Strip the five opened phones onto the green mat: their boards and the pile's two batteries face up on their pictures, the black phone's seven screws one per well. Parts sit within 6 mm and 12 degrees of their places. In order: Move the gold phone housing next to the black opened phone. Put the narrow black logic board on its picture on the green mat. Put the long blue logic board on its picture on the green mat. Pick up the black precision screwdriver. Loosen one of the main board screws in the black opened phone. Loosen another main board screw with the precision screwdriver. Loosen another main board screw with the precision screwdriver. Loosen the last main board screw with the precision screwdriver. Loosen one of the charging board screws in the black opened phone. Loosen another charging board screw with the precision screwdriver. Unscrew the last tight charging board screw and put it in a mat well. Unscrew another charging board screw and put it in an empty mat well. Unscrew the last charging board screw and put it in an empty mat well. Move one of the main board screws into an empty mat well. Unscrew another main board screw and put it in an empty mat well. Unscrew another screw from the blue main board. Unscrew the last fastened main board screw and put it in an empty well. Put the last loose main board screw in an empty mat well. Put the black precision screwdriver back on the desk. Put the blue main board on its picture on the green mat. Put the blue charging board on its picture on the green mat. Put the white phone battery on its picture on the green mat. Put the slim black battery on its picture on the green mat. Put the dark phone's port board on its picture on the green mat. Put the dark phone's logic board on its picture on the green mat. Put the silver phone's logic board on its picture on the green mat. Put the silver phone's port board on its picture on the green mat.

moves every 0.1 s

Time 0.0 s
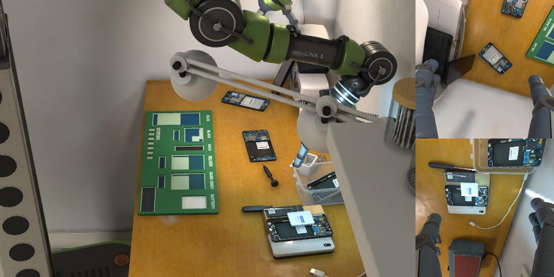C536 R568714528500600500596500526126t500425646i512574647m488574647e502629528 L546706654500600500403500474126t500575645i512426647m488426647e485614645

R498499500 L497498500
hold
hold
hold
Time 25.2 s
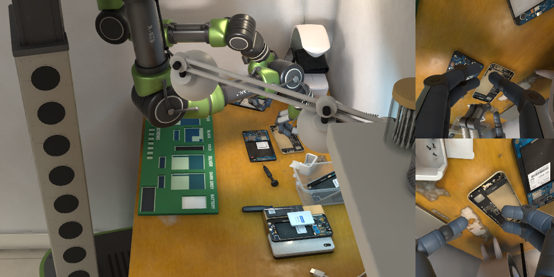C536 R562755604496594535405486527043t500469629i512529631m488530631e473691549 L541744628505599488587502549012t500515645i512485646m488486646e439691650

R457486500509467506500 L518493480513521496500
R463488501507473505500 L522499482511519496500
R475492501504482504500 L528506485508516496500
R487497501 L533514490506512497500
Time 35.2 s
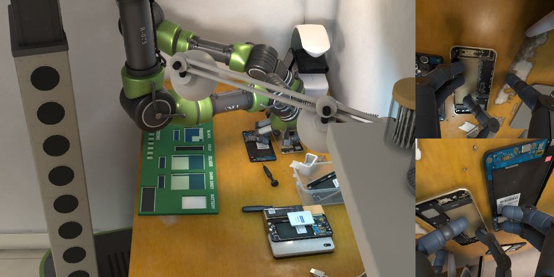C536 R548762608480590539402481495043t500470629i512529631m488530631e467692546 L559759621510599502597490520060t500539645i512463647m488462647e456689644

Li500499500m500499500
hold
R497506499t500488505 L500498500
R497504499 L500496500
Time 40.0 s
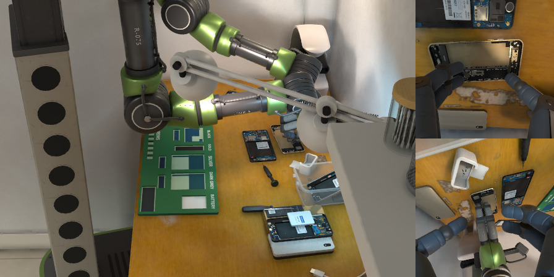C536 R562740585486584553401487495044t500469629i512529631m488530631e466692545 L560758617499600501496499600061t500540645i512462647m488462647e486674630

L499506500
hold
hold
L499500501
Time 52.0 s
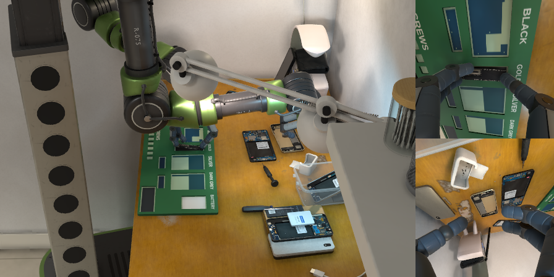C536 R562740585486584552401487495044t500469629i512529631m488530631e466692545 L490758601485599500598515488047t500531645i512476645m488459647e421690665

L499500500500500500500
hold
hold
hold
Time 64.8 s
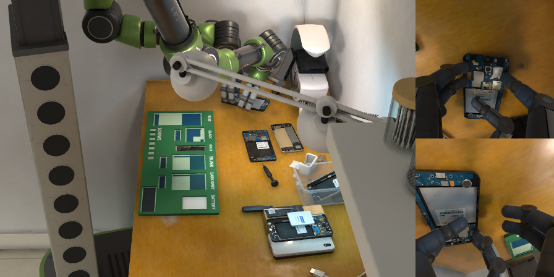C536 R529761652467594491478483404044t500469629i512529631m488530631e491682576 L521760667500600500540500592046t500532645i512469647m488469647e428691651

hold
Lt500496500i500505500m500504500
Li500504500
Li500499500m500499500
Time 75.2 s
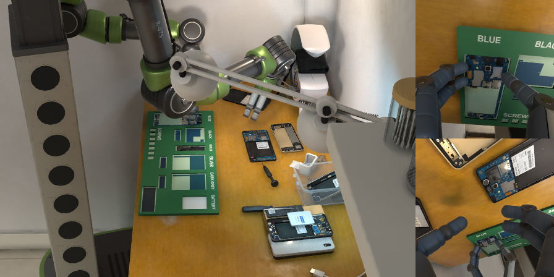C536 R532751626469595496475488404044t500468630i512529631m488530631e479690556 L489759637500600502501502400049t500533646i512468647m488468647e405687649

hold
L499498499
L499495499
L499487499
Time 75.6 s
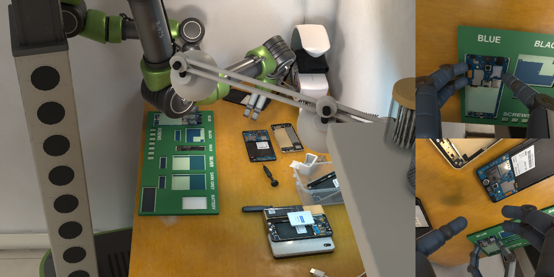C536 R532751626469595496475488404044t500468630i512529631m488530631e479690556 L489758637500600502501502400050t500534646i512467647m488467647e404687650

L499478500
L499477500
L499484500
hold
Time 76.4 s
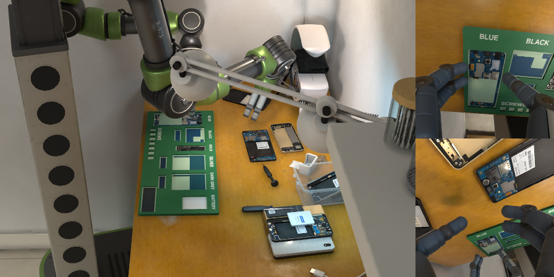C536 R532751626469595496475488404044t500468630i512529631m488530631e479690556 L489751637500600502501502400051t500535646i512467647m488467647e404686649

Lt500519503i500480503m500481503
Lt500532502i500472502m500472502
Lt500531498i500467498m500467498
Lt500522497i500476497m500476497
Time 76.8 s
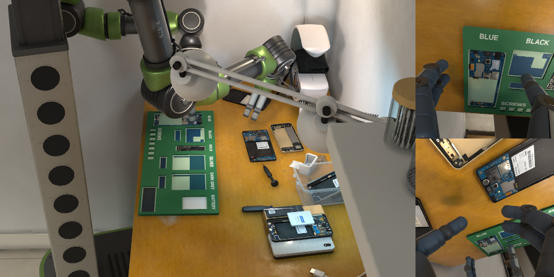C536 R532751626469595496475488404044t500468630i512529631m488530631e479690556 L489751637500600502501502400117t500568648i512434649m488434649e404686649

Lt500511497i500487497
hold
hold
R499495504499499500500 Lt500496500i500504500m500504500
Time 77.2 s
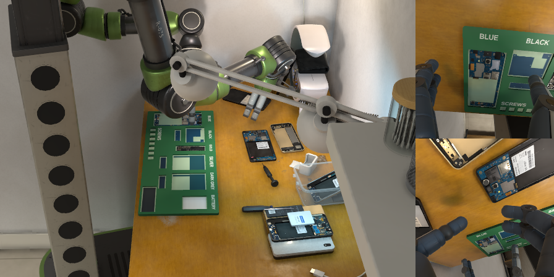C536 R532751626469595496475488404044t500468630i512529631m488530631e479690556 L489751637500600502501502400126t500575646i512426647m488427647e404686649

R498489510499498501500 Lt500488500i500512500m500512500
R497482516499497501500 L500499499i500511500
R497478520499496502500 L500498499t500490499i500510499m500509499
R497475523499495502500 Lt500489499i500510499m500509499
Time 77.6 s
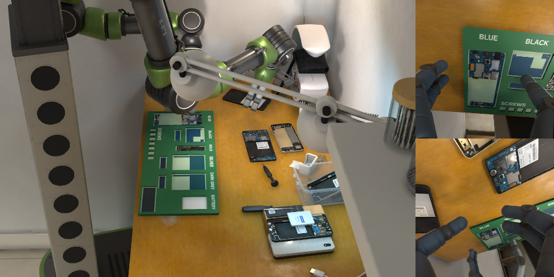C536 R531745631467594494479486403044t500468630i512529631m488530631e481689559 L489751637500600502501502400103t500561646i512441647m488440647e404686650

R497475524499495503500 L499498500t500489500i500511500m500510500
R496474524499495503500 Lt500488500i500512500m500511500
R496475523498495503500 L499498500t500488497i500512497m500512499
R496474523498495502500 Lt500488493i500512493m500511495
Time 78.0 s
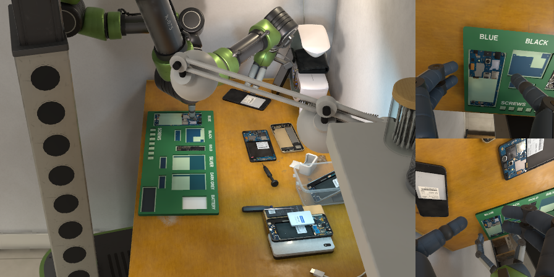C536 R530737640465593490485484402044t500468630i512529631m488530631e486687566 L489751637500600502501502400073t500545644i512456645m488454646e404686649

R497474523498495502500 L499498499t500487486i500513486m500512489
R497474523499495503500 Lt500488487i500512487m500512485
R496475523499495503500 L500499499500501500500t500489491i500511491m500511489
R496475524499496503500 L502499496500507500500t500489497i500510497m500510495
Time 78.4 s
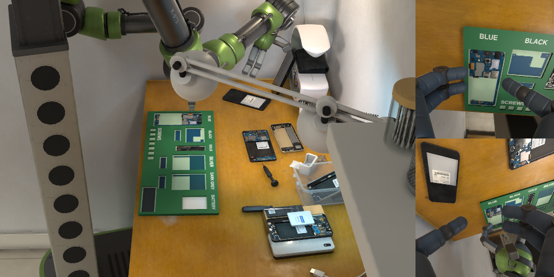C536 R529728648463592486491482402044t500468630i512529631m488530631e491683573 L489750637500600501501501400042t500530630i512472631m488470631e403686650

R497475524498495502500 L505499492500515500500t500490499i500511499m500510498
R497474523498495502500 L509500487500526500500t500497500i500501500m500503500
R499474523498495502500 L513501484500534500500t500494497i500504498m500505498
R501474522498495503500 L515501481500539500500t500496500i500503500m500504500
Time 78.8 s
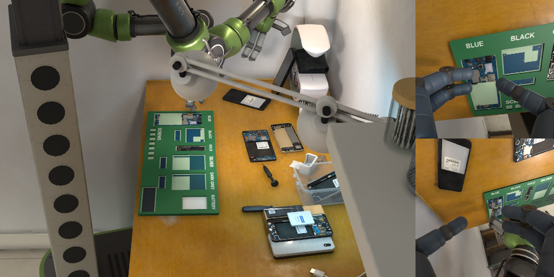C536 R529720656461590482498479402044t500468630i512529631m488530631e495679581 L493751633500600502471502404027t500522628i512478630m488477630e410688652

R505474521497494503500 L516501480500541500500t500496500i500505500m500505500
R511475518496496502500 L516501479499540497500t500498501m500504501
R517476515496498500500 L516501479499539493500t500494497i500504498m500505498
R522479510495501499500 L515501478499538488500t500499500i500501500m500502500
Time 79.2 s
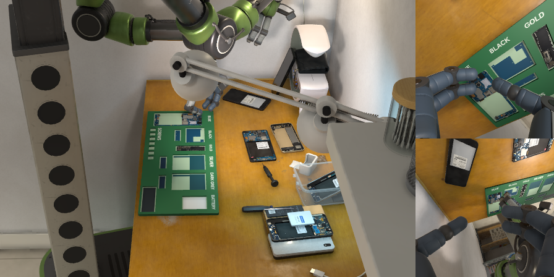C536 R533712662460589476502475403044t500468630i512529631m488530631e501671591 L499751626506600500431504428017t500517628i512483629m488483630e422691653

R526481506495502499500 L514502478499538486500i500500501
R529484502494502499500 L514502479500538484500
R531486500495502499500 L514502480501538485500
R532488499495502498500 L514501481503538485500
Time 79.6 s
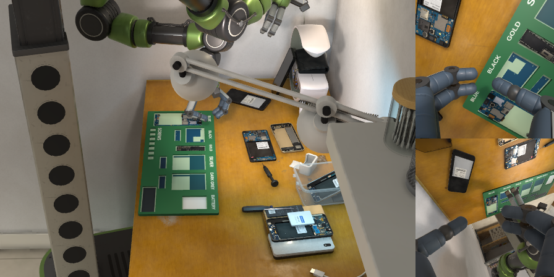C536 R543707663460587471500468405044t500468630i512529631m488530631e508663597 L504752619522597494408519465019t500518629i512482631m488483631e425691654

R530489499495501499500 L513501483504536487500
R521491499496501499500 L509500488503526491500
L504500493
R502498499
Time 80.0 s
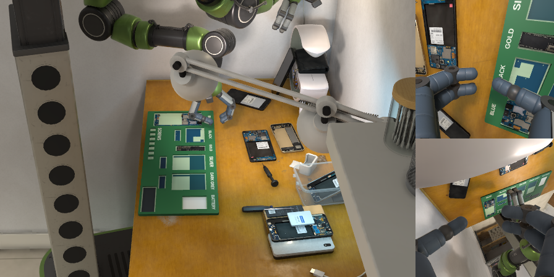C536 R550704663461586467498464407044t500468630i512529631m488530631e514656600 L507752616529595489404529493019t500518629i512482631m488483631e427691654

hold
hold
R501499499 L503500494502513496500
R503499499 L508501489504526493500
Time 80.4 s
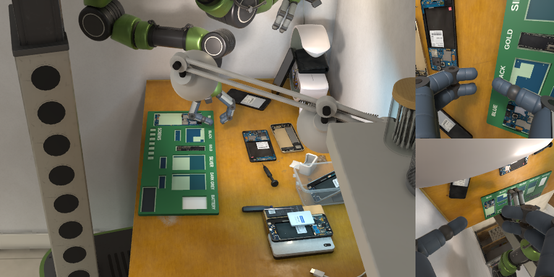C536 R550704663461586467498464407044t500468630i512529631m488530631e514656600 L508752615531594488405531500019t500518629i512482631m488483631e427691654

L511501485507536491500
L512501484508538492500
L512501484510539493500
R499500499 L512501485510539495500
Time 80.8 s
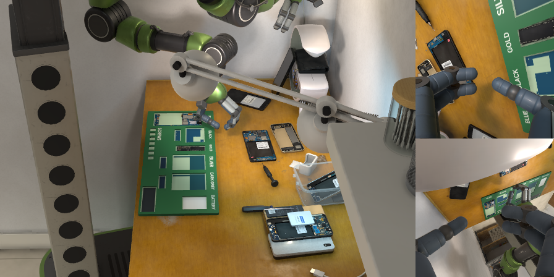C536 R551704663461586468498464407044t500468630i512529631m488530631e514655600 L512753610533593482418537544019t500518629i512482631m488483631e432692653

L513501484511539497500
L513501484512539499500
L514501483513539500500
R499500499 L514501483514538502500
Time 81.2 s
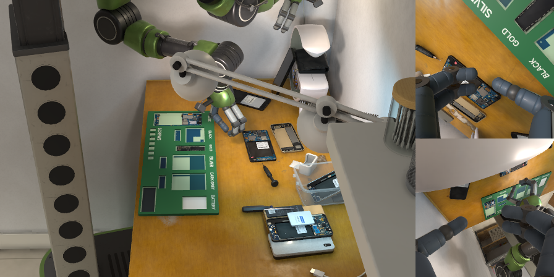C536 R551704663461586468498464407044t500468630i512529631m488530631e514655600 L517754604526595482448529580019t500518629i512482631m488483631e439691648

L514500482515537505500
R499500499 L515500481516536508500
R499500499 L516500479517535510500
L517501478517535512500
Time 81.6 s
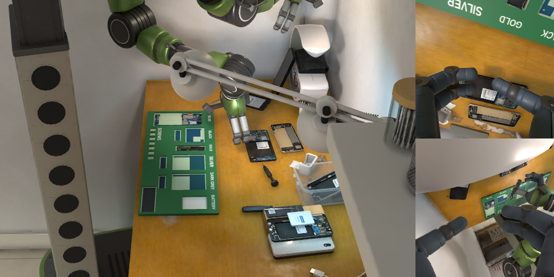C536 R551705663461586468498464407044t500468630i512529631m488530631e514655600 L522754598511599492485509598019t500518629i512482631m488483631e449690640

R499500499 L517501477515536510500
L517501478511538508500
L516501479507539504500
R499500500 L515501481503540501500
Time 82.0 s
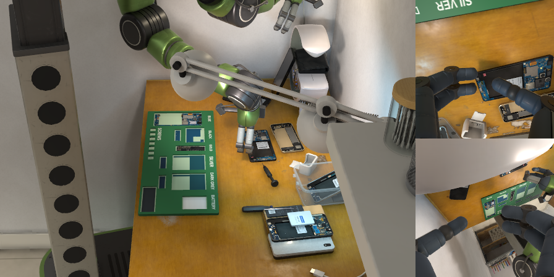C536 R551705663461586468498464407044t500468630i512529631m488530631e514655600 L528755591501600503528497596019t500518629i512482631m488483631e459686630

L514501481501541500500
R499500500 L514501482500541499500
L515501481500541499500
R499500499 L515502481500541499500
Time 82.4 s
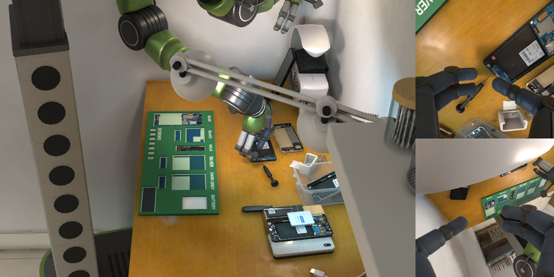C536 R551705663461586468498464407044t500468630i512529631m488530631e514655600 L533755585502600503570496571019t500518629i512482631m488483631e458686629

L515502481500541499500
L514501482500540499500
R499500500 L512500485500533498500
L509500488500525498500
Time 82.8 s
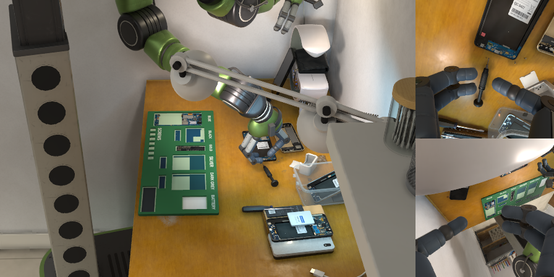C536 R551705663461586468498464407044t500468630i512529631m488530631e514655600 L538756579504600502594496535019t500518629i512482631m488483631e457686630

L505500493500515499500
hold
hold
hold
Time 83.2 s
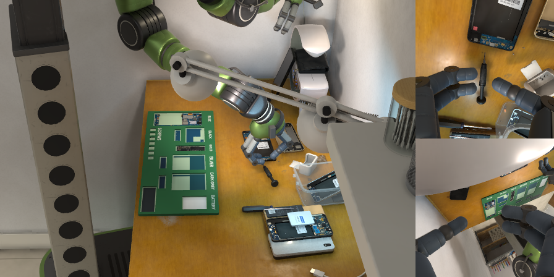C536 R551705663461586468498464407044t500468630i512529631m488530631e514655600 L539756578505600502597495526019t500518629i512482631m488483631e457686630

hold
L498507499499499500500
L498513498
L498518498
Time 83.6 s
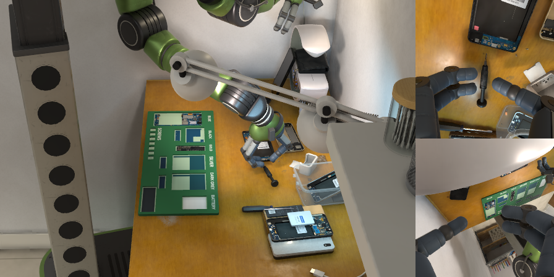C536 R551705663461586468498464407044t500468630i512529631m488530631e514655600 L539759577504600501596495526019t500518629i512482631m488483631e457686630

L498518498
L499515498
L499511499
L499508499
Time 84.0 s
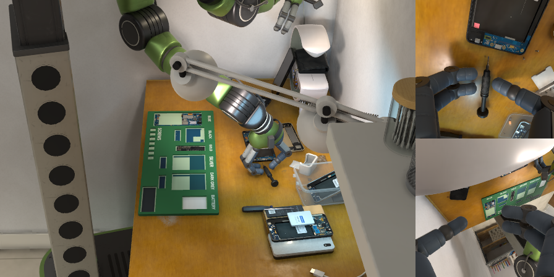C536 R551705663461586468498464407044t500468630i512529631m488530631e514655600 L539764577504600501596495526019t500518629i512482631m488483631e458686629

L499506500
L499504500
hold
hold
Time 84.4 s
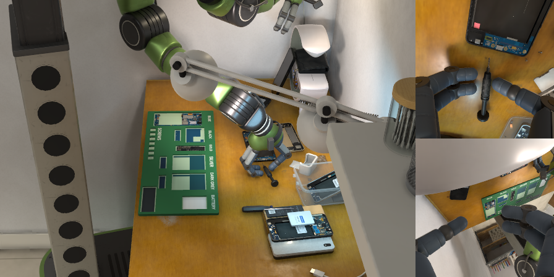C536 R551705663461586468498464407044t500468630i512529631m488530631e514655600 L539765577504600501596495526019t500518629i512483630m488483630e459685628

Lt500496500i500504500m500504500
Li500505500m500505500
Lt500496500m500505500
Lt500496500i500505500m500505500
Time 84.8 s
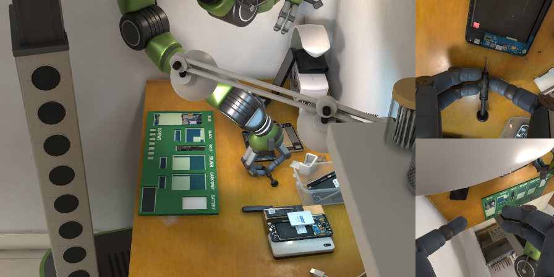C536 R551705663461586468498464407044t500468630i512529631m488530631e515655600 L539765577505600501596495526010t500514629i512487630m488487630e459685628

L499500500500499500500t500496500i500505500m500505500
Lt500501500i500505500m500500501
L498501500t500499499i500500499m500501499
Lt500497498i500501498m500502498
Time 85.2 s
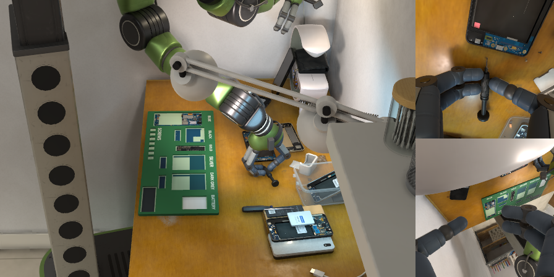C536 R551705663461586468498464407044t500468630i512529631m488530631e514655600 L539765577505600501596495527008t500514629i512489630m488489631e459685628

Lt500494497i500502498m500503498
hold
L499500500
Lm500503499
